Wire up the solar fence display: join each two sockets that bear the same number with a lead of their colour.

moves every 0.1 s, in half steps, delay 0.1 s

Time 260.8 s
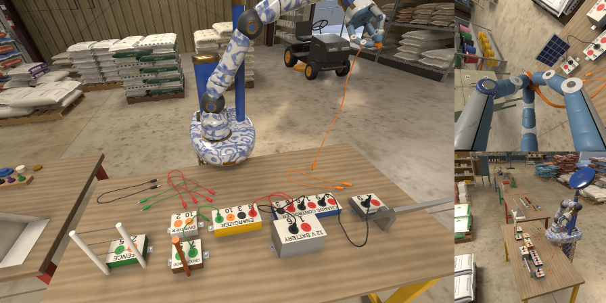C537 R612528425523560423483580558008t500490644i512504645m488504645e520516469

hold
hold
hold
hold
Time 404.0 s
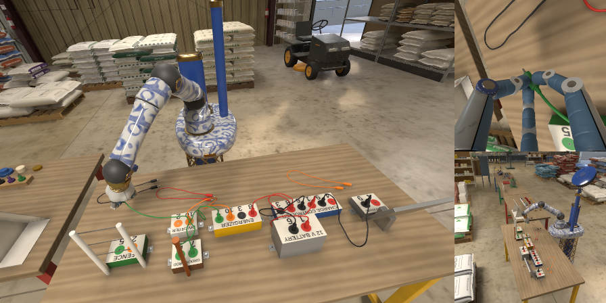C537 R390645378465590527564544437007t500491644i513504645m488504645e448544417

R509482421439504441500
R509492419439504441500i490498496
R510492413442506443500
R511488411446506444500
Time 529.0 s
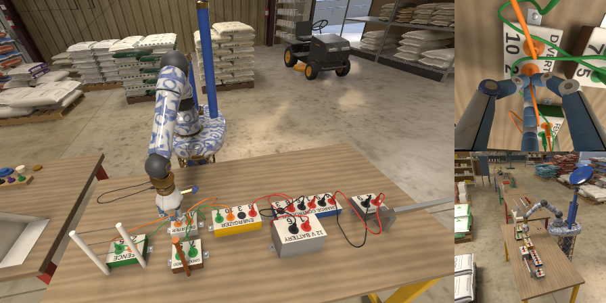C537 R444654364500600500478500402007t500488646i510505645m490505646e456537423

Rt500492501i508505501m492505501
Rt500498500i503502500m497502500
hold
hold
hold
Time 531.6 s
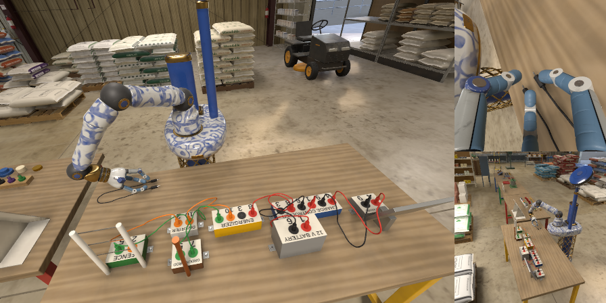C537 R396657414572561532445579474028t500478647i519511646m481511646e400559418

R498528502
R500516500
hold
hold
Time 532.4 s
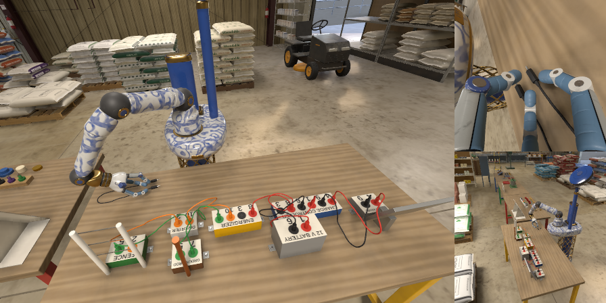C537 R395664415573560533445580476028t500478647i519511646m481511646e398565417

R511510516500508500500
R516518522500512500500
R516524522498510500500
R513524516498508500500
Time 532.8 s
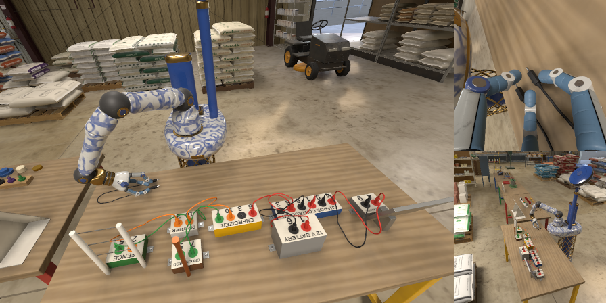C537 R397666418574560529444580478028t500478647i519511646m481511646e397564418

R510522509500504500500
R505516503
R502510500
hold
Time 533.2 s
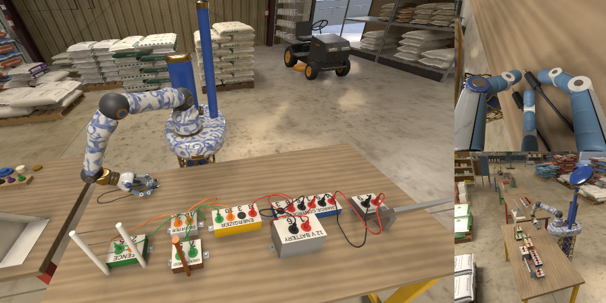C537 R399670420575560526443580480026t500478647i519509646m482508646e396566418

Ri501504502m499505502
Ri501505502
Rt500505500i497502502m503503502
Rt500510500i493499501m508499501
Rt500502499i497502500m503502500
Rt500505498i492499497m508499497
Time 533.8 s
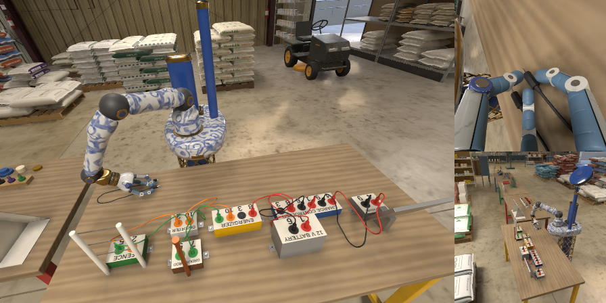C537 R399670420575560526443580480019t500482647i516506646m484506646e396566418

Rt500508496i488496495m511496495
Rt500509497i488496495m512496495
hold
hold
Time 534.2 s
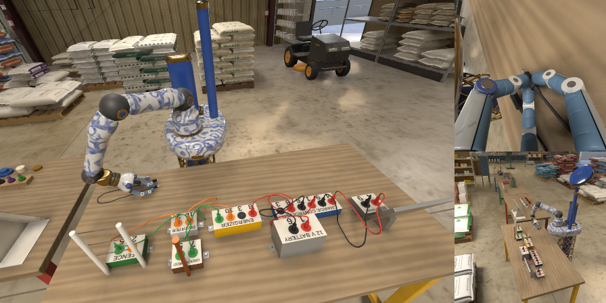C537 R399671420575560527443580480008t500490644i512504645m488504645e396567418

R500500500
hold
R500502500
hold
R500502500
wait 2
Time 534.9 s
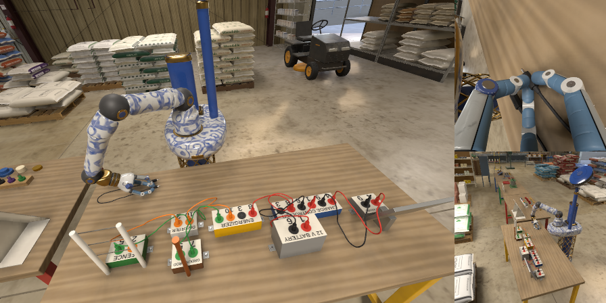C537 R399671420575560527443580480007t500491644i512503645m488503645e396567418

hold
R502498500i489499495m511499495
R502490500
R500482500
R500474500i489498495m511498495
R500470500
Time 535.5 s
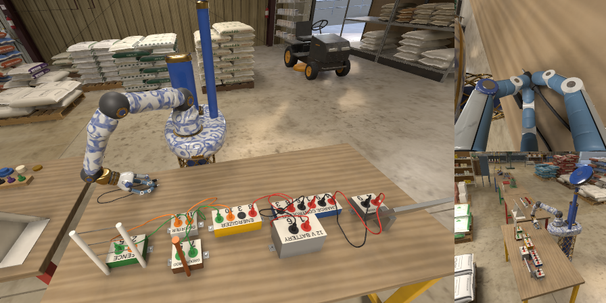C537 R399669420575560526443580480007t500491644i512504645m488504645e397565418

R500466500
R500468502
hold
hold
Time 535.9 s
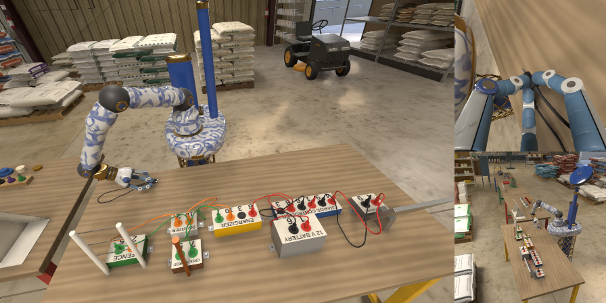C537 R399662420575560526443580480007t500491644i512504645m488504645e398560419

hold
R500488500
R500476500
R502458498
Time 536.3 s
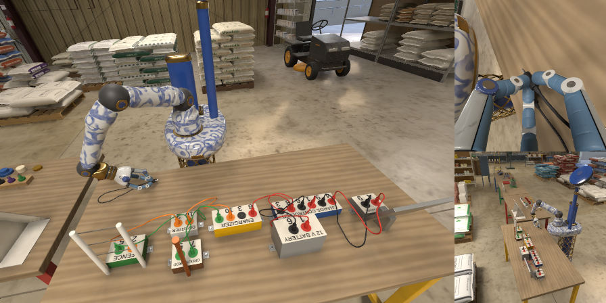C537 R399660420575560526443580480007t500491644i512504645m488504645e398559420

R508442497500502500500
R521426490500504500500
R534418484500506500500
R551412477502510502500e555428523
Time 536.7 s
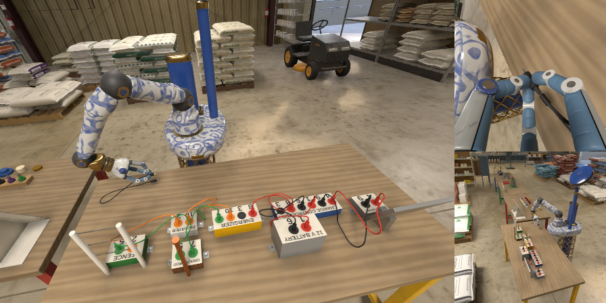C537 R402647418575561524442579481007t500491644i512504645m488504645e402549423

R562408471502514502500e564426530
R570406468500514500500i488499495m512499495
R570408468500514500500
R568408468500514500500
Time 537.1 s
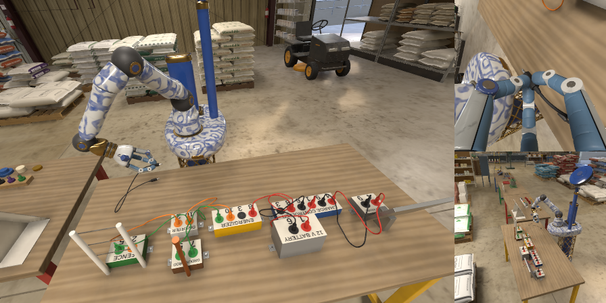C537 R416627412576562517439578486007t500491644i512504645m488504645e415533430

R570408468500516498500i488498495
R570408468502516498500t500501500
R568408468502514498500
R568408468500514498500i488498494m512498494
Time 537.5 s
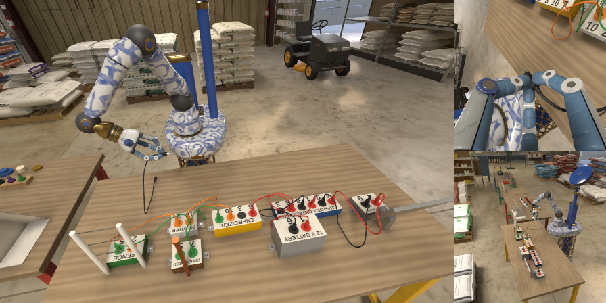C537 R431608405578562508438578494007t500491644i512505646m488505645e426519443

R564406471500516498500
R553400477500514498500
R539396481500514498500
R522390488500512498500
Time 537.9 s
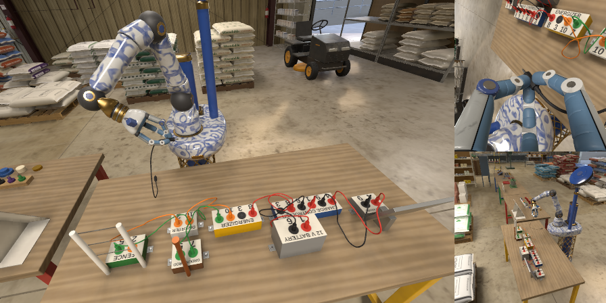C537 R444587399579562500438579500007t500491644i512505645m488504645e433511458

R510388496499510496500
R504394499499510496500
R500404500502508498500
R498418500
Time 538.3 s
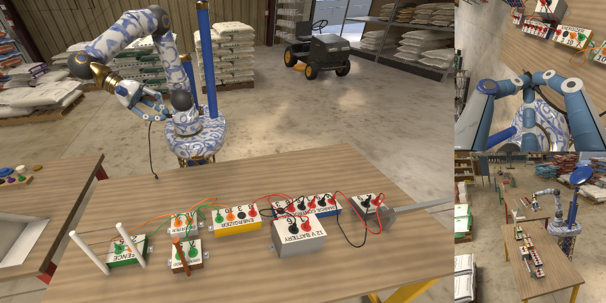C537 R446563398579561493439579505007t500491644i512505645m488504645e435507470

R500430498500502498500
R500436498
R500438500
R498438500
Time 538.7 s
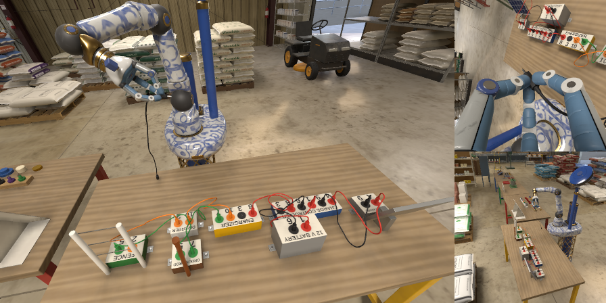C537 R446548398579561492440580506007t500491644i512505645m488504645e435507474

R500436500
R500434500
R500438500i487498494
R500452500
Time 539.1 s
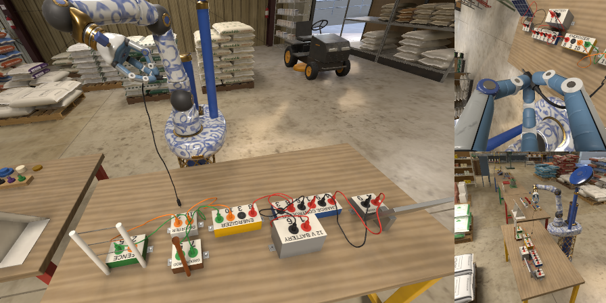C537 R446534398579561492440580506007t500491644i512505645m488504645e435507474

R500468500
R500484500
hold
hold
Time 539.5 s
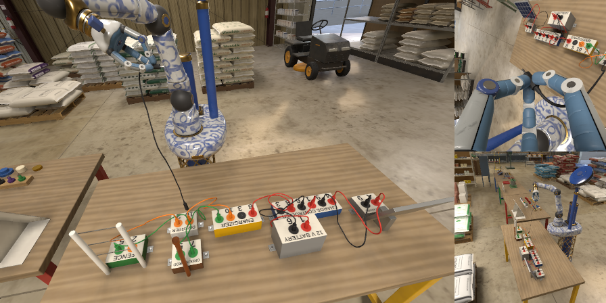C537 R446528398579560492440580506007t500492644i512505645m488504645e435507472

Ri487499494
hold
hold
Ri488498495
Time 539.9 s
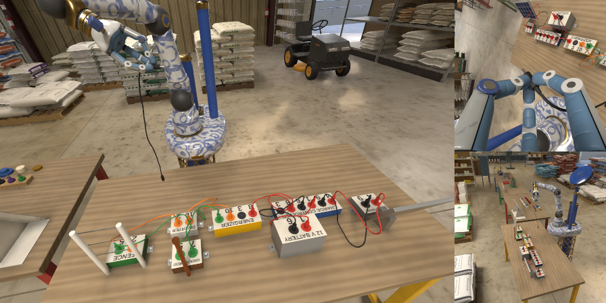C537 R446528398580560492440580506007t500492644i512505645m488505645e435507472

hold
Ri488498494m513498494
Ri487498494
hold
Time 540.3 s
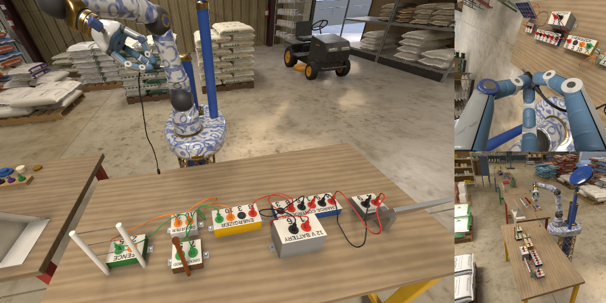C537 R446528398580560493440580506007t500492644i512505646m488505645e435507472

Ri488498494
hold
Rt500500499
hold
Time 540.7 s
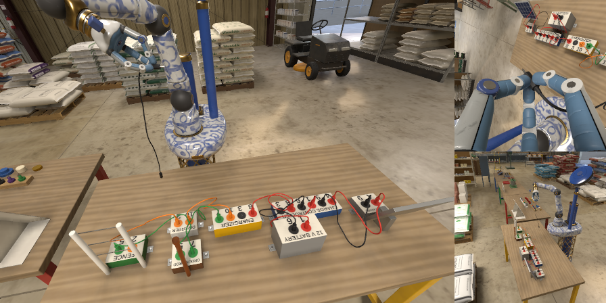C537 R446528398580560493440580506007t500492644i512505646m488505645e435507472

hold
Rt500500501
hold
hold
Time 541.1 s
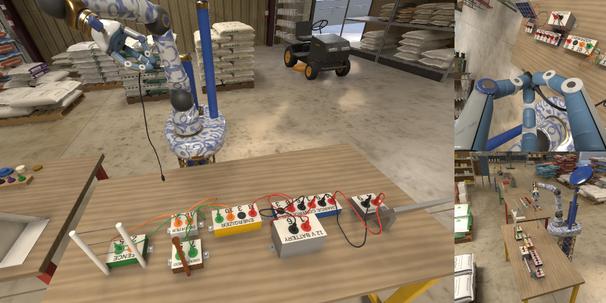C537 R446528398580560492440580506007t500491644i512505645m488505645e435507472

hold
hold
hold
hold
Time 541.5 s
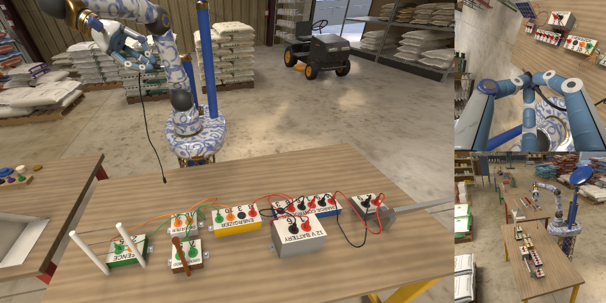C537 R446528398580560492440580506007t500491644i512505645m488505645e435507472

Rm513499494
hold
hold
hold
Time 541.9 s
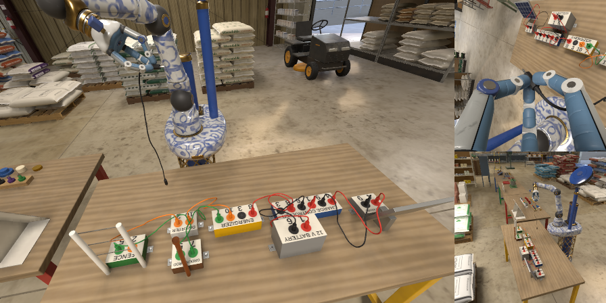C537 R446528398580560492440580506007t500491644i512505645m488505645e435507472

hold
hold
hold
hold
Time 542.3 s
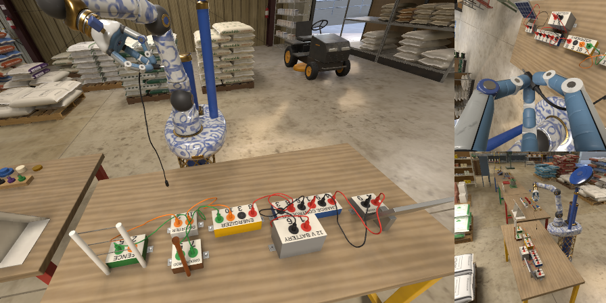C537 R446528398580560493440580506007t500491644i512505646m488505645e435507472

hold
hold
hold
hold
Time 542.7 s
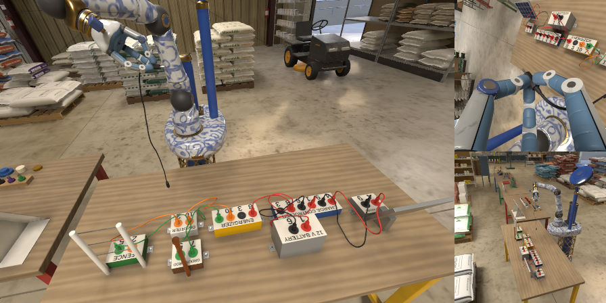C537 R446528398580560493440580506007t500491644i512505646m488505645e435507472

hold
hold
hold
hold
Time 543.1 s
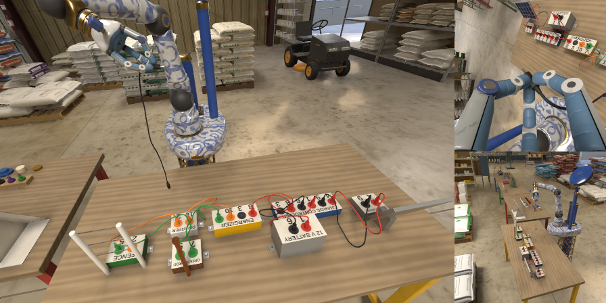C537 R446528398580560493440580506007t500491644i512505646m488505645e435507472

hold
hold
hold
R505500505500498500500
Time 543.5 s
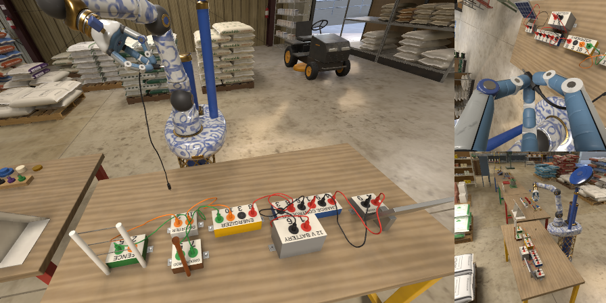C537 R446528398580560493440580506007t500491644i512505646m488505645e435507472

R512500510
R521502519500496502500
R529504526500494502500
R536504532500492500500
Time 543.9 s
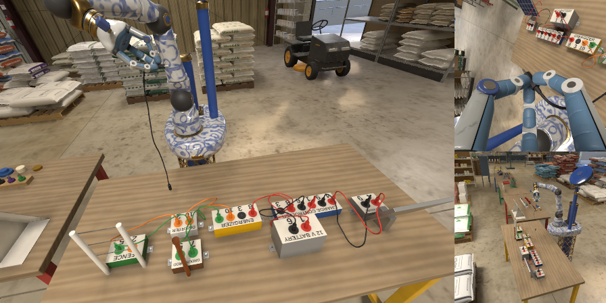C537 R450528401579560495440580505007t500491644i512505646m488505645e435507475

R539504536500492500500
R541504536500492502500
R541504536500492502500
R541504536500492500500
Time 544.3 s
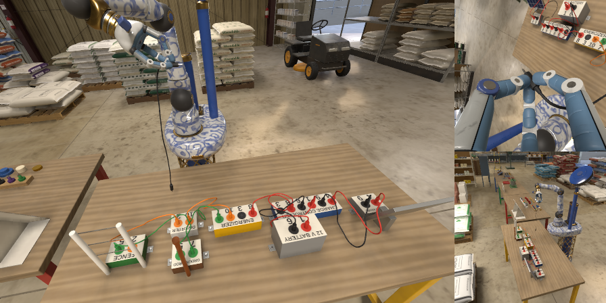C537 R458529408579561499439579501007t500491644i512505646m488505645e436506483

R539504536500492500500
R539504536500490500500
R541504536500490500500
R541504536500492500500
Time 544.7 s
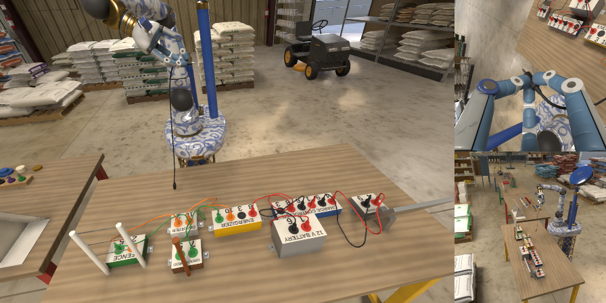C537 R467531416579561504439579497007t500491644i512505646m488505645e436506491

R541506536500492500500
R542512529500490500500
R544520523500488500500
R551536514500486500500
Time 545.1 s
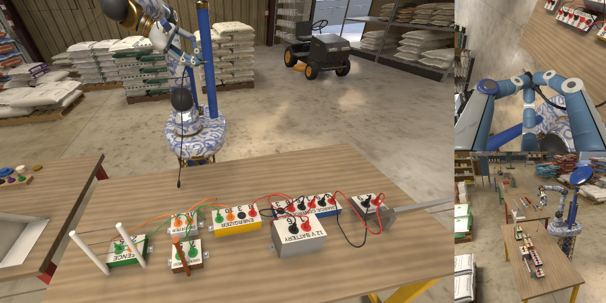C537 R476533423579561510440579493007t500491644i512505646m488505645e436506497

R558552504500484500500
R562564496500482500500
R563570489500480500500
R563574489500480500500
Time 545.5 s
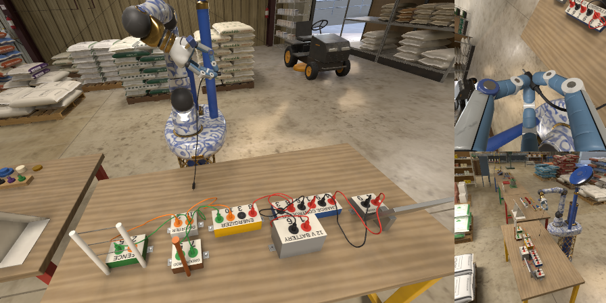C537 R488545424577561520441579485007t500491644i512505646m488505645e437506495

R562576485496480501500
R563580477485482507500
R561584467474482513500
R558588458461482521500
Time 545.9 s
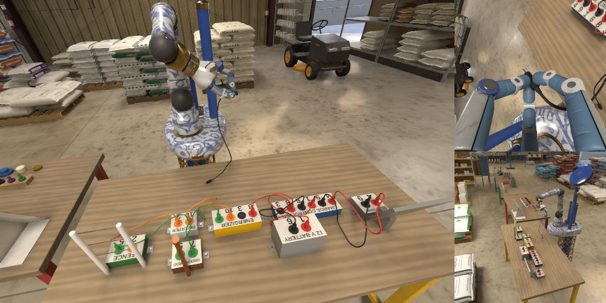C537 R502562421571565527442576471007t500491644i512505646m488505645e440506483

R556590450450482527500
R555592444444482530500
R555594442443480532500
R555596440445478536500
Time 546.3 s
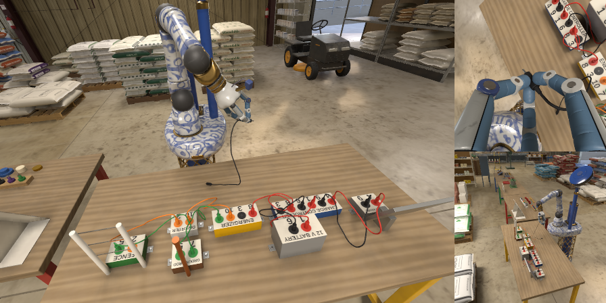C537 R514583410554584510436548440007t500491644i512505646m488505645e445507474

R555594440446478540500
R556596438446476542500
R559594439448476541500e588532455
R559594439452476543500e607542463
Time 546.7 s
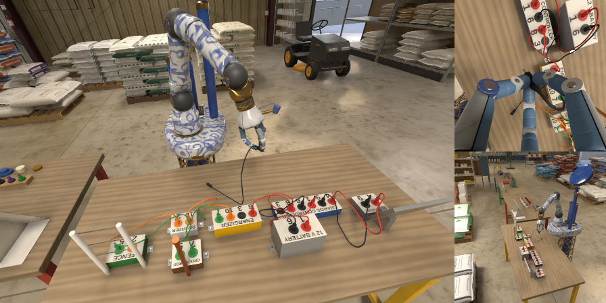C537 R525604396528595484442503419007t500491644i512505646m488505645e456511463

R559596441455474546500
R557598440457476548500
R553596442459478547500
R545588452467482542500
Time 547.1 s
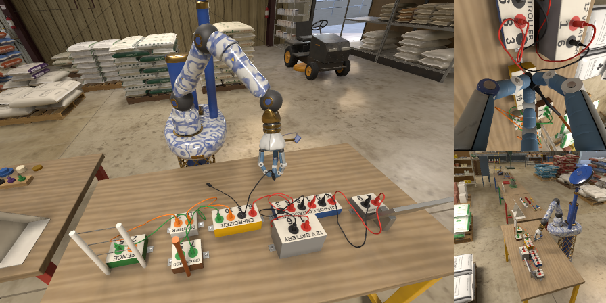C537 R537625384501591458465461415007t500491644i512505646m488505645e481523456

R534578462475486533500
R520568474483492521500
R508558486491496510500
R501550496
